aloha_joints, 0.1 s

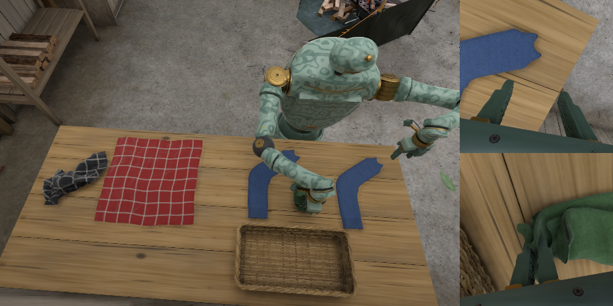R joints 92 12 -60 71 119 -139 17, 633 -87 833, 0 -1 -100, -100 4 -1, 7. L joints 134 74 -97 131 149 -122 109, 414 310 922, 1 0 -100, -16 99 0, 60. Torso joints 158. Base. Camera 983 -398 1900, -48 -2 -88, -7 100 1
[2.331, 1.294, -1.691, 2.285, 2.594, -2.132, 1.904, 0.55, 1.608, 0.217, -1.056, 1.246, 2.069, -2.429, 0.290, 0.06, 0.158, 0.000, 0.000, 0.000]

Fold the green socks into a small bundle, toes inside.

[2.330, 1.294, -1.691, 2.285, 2.594, -2.132, 1.904, 0.55, 1.611, 0.226, -1.058, 1.266, 2.074, -2.428, 0.304, 0.04, 0.158, 0.000, 0.000, 0.000]
